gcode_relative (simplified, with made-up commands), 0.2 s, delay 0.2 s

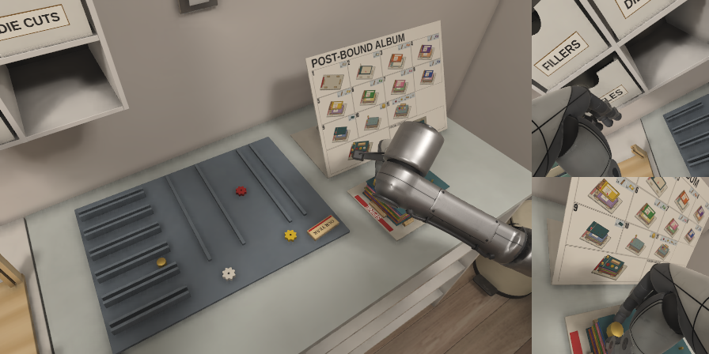R 507 -395 850, 0 0 -100, 57 -82 0, 9, tips 16 33 134, 17 66 136, 7 49 68, -12 47 60. L 673 251 1166, 0 0 -100, -100 0 0, 104, tips 9 10 133, 25 -112 135, 7 -113 135, -11 -113 131. Base. Camera 253 168 1473, 51 -44 -74, -65 -76 0

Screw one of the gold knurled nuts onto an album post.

T1 G91 G1 X-0.2 Y0.0 Z-0.3 A-0.3 B0.2 C23.0 S14.4
T1 M100 (thumb) -1.0 -2.0 -0.3
T1 M100 (index) -0.4 2.3 -0.4
T2 G91 G1 X-0.7 Y-0.9 Z0.6
